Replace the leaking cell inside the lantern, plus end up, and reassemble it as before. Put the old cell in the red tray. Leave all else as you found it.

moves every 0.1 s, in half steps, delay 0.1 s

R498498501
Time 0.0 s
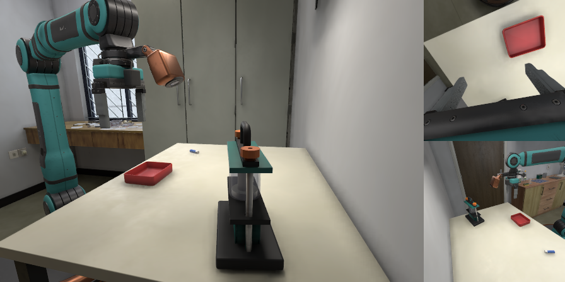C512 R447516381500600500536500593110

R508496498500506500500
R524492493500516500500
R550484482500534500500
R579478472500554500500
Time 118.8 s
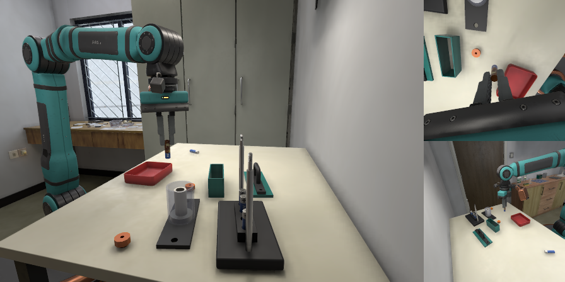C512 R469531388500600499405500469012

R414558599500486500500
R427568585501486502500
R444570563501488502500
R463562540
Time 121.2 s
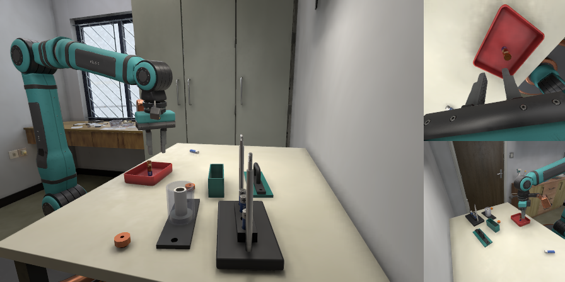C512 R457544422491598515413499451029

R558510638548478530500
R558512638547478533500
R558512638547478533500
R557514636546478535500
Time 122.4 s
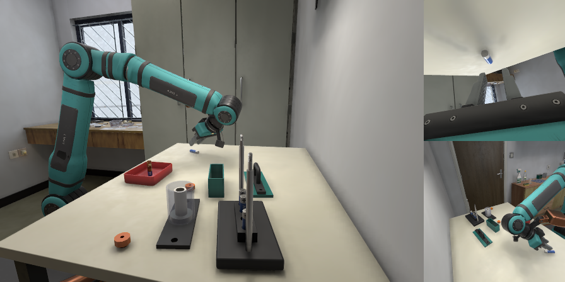C512 R480550473442560555431499427029

hold
hold
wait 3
R498498497
hold
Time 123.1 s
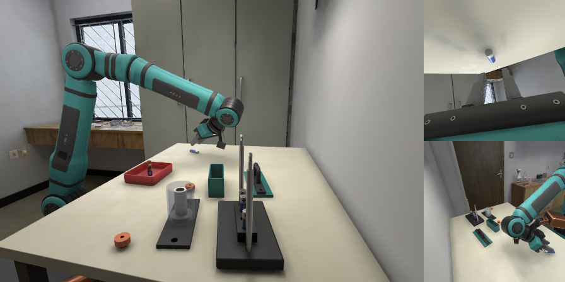C512 R481550474441559555431500427029

hold
hold
hold
R499512498
R500524500
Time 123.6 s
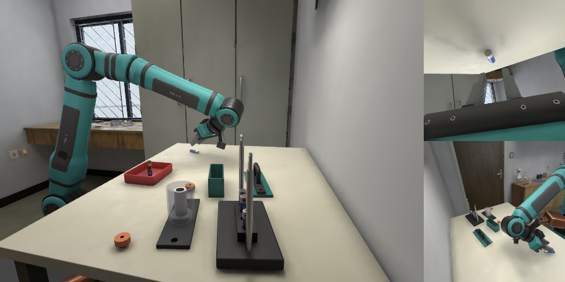C512 R481550474441559555431500427029

R500536500
R500538500
R499536498
R497532499
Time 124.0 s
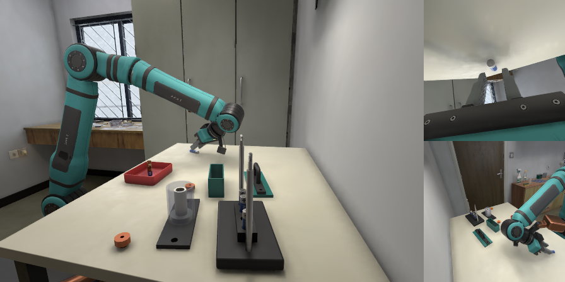C512 R481556474441559555432500427029

hold
R497510499
hold
hold
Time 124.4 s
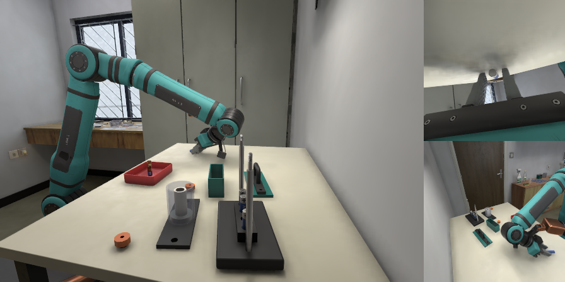C512 R481559474441559555431500427029

hold
R497498499500502500479
hold
hold
R497498499500500500500
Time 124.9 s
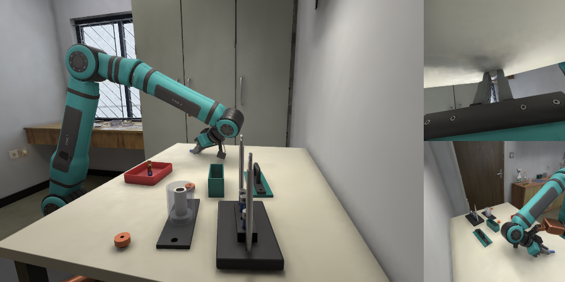C512 R481559474441559556431500428013

R499490498
R499476498499500498495
R504466486492504491500
R511460468478512478500
R519464442464522466500
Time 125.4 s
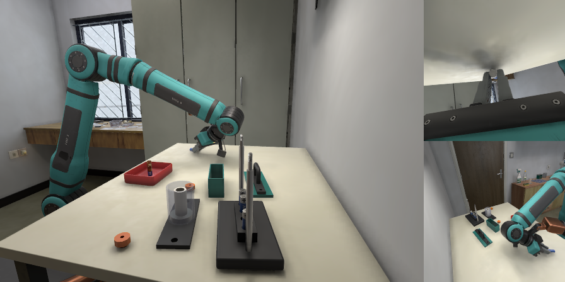C512 R481556473443561555430500428012

R529470418450530455500
R532476400443534450500
R536480391436534450500
R537484385432534452500
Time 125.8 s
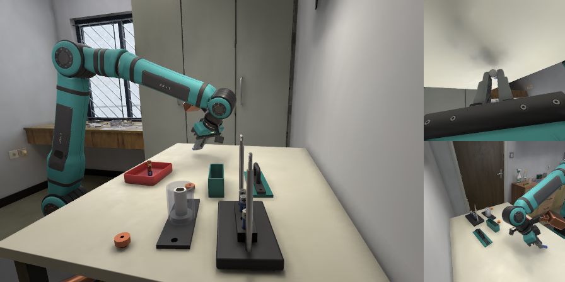C512 R485552461466583544420499440012

R537484381429536454500
R536486379428536456500
R535484378426536460500
R534486376423534464500
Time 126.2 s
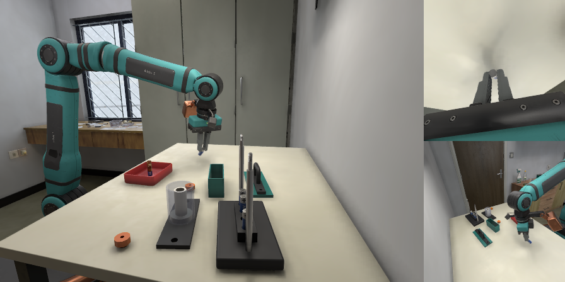C512 R490550445490598517411499454012

R531488375422534469500
R529492376421534472500
R526494378420534478500
R522502395429530482500
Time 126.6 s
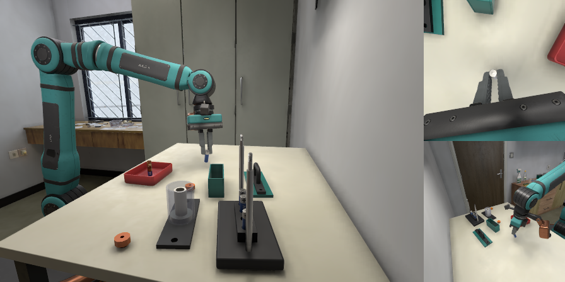C512 R495549423506596472403499475012

R516512421441524486500
R510520450460516491500
R504524475
R500522488
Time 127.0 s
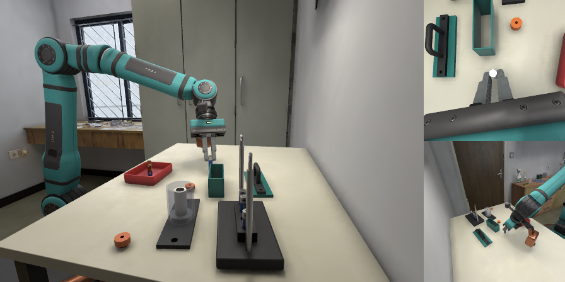C512 R498551412507584446401500487012

hold
hold
hold
hold
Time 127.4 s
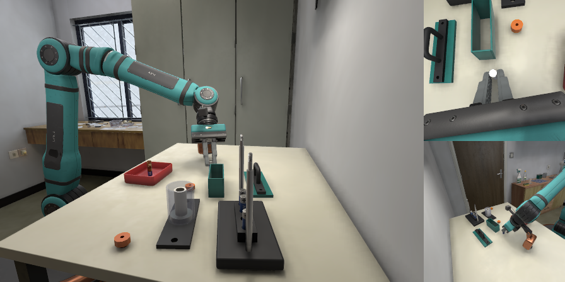C512 R498553410507581442401500488012

R498500501500500500518
hold
hold
hold
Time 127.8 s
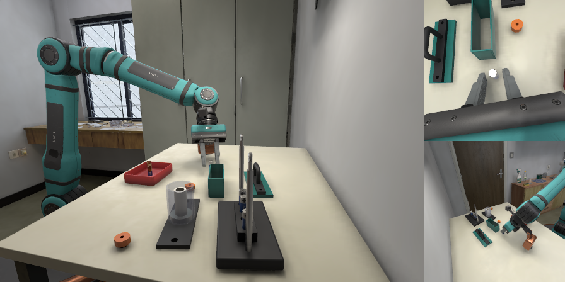C512 R498554410507581442401500488030

R497498499510500501500
R497496499525500504500
R498494497542500505500
R498494497552500506500
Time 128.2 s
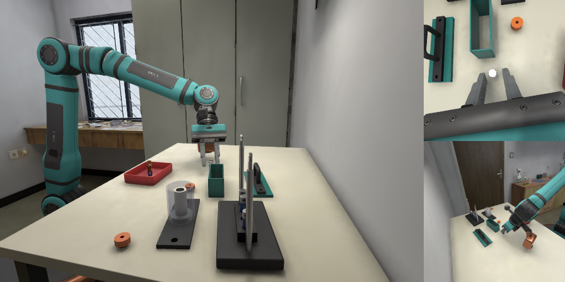C512 R498554411506586450401500488030

R498492497557500506500
R499492498558500508500
R499492498558500508500
R499492498558500508500
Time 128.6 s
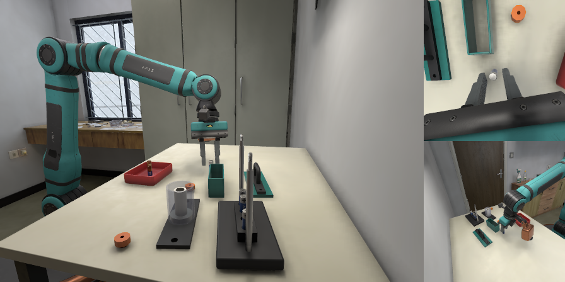C512 R498553410502598478401499488030

R499494498547500505500
R499494498532500502500
hold
R498496501
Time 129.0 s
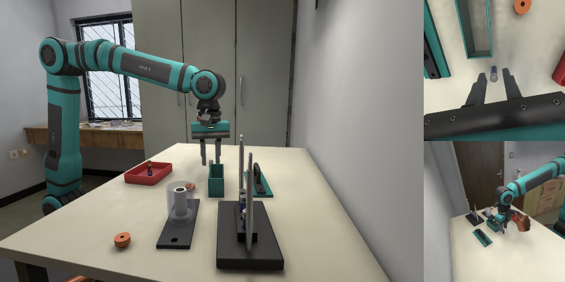C512 R498552410500600498401500488030

hold
hold
R498498501500502500478
hold
hold
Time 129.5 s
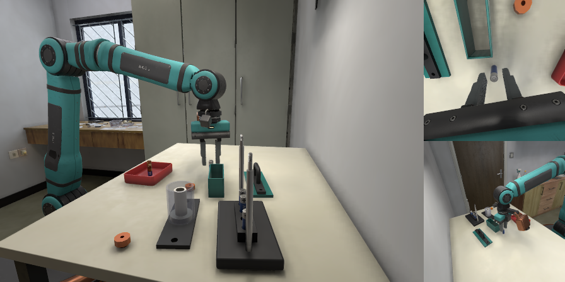C512 R498552410500600500401500489013

R498498501500500500500
R497496499
R497482499500500500495
R494466497
R479444484
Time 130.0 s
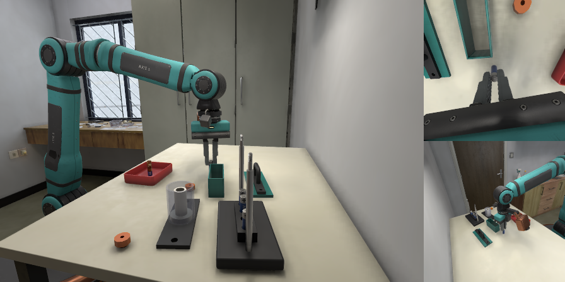C512 R498551410500600500401500489013

R465428467
R450418439
R442418413500502500500
R446426388
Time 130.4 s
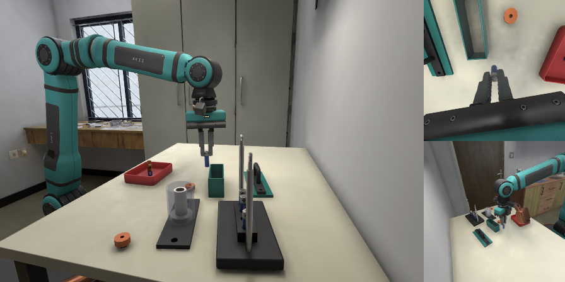C512 R494543406500600500401500489013

R454436371
R468450359498502501500
R485460351498504501500
R501468348
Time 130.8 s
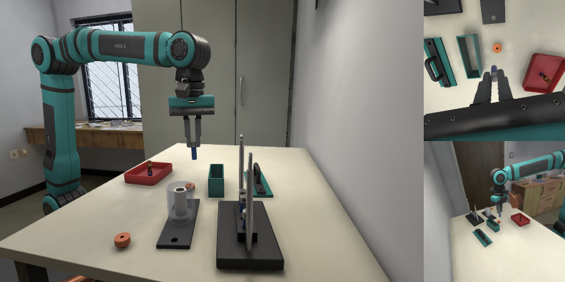C512 R486532385500600501401500490013

R517476348
R536482351498502501500
R552490356498502501500
R569496364
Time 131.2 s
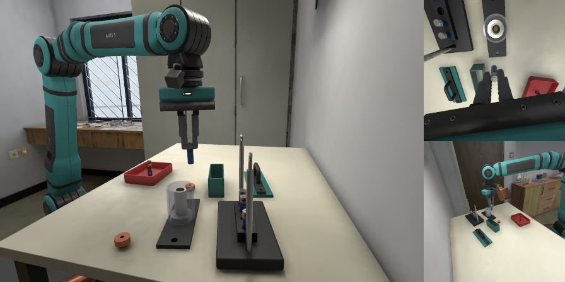C512 R488528364500600501400500491013

R583502372497504499500
R596508390
R602514410
R592520436
